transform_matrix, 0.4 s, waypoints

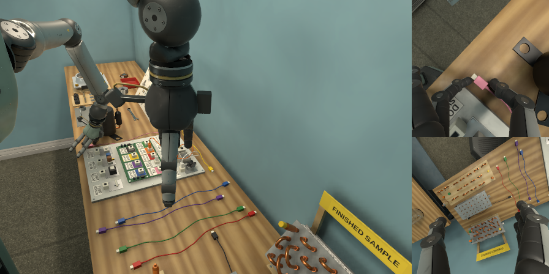R 540 -148 522, 0 0 -100, 0 100 0, 126, tips 0 -75 145, 23 74 147, 0 74 147, -23 74 147. L 56 647 18, -37 18 -91, 46 89 -1, 33, tips 0 27 144, 23 -102 129, 0 -24 147, -23 -103 129. Base. Camera 574 -517 807, 4 85 -53, 100 -2 5
right matrix: -1.000 0.001 -0.002 0.540 0.001 1.000 0.000 -0.148 0.002 0.000 -1.000 0.522; gripper: 0.126; thumb: 0.000 -0.075 0.145; index: 0.023 0.074 0.147; middle: 0.000 0.074 0.147; ring: -0.023 0.074 0.147
left matrix: -0.808 0.459 -0.370 0.056 0.421 0.888 0.182 0.647 0.413 -0.009 -0.911 0.018; gripper: 0.033; thumb: 0.000 0.027 0.144; index: 0.023 -0.102 0.129; middle: 0.000 -0.024 0.147; ring: -0.023 -0.103 0.129
base: 0.000 0.000 0.000

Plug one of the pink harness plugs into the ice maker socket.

right matrix: -1.000 0.001 -0.002 0.540 0.001 1.000 0.000 -0.146 0.002 0.000 -1.000 0.522
left matrix: -0.806 0.457 -0.376 0.056 0.426 0.889 0.168 0.647 0.411 -0.025 -0.911 0.016; gripper: 0.013; thumb: 0.000 0.021 0.145; middle: 0.000 -0.017 0.146
